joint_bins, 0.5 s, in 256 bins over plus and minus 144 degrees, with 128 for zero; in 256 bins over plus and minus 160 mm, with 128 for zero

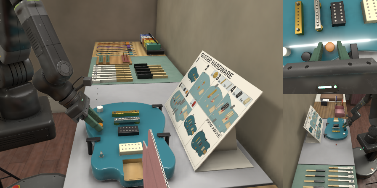R joints 63 30 119 87 26 56, 306 -278 872, 59 -20 -78, -32 -95 0, 36. Torso joints 435. Camera 149 -920 1303, 40 81 -43, 90 -44 2

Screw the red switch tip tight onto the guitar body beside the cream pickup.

120 120 128 115 130 141 70 128
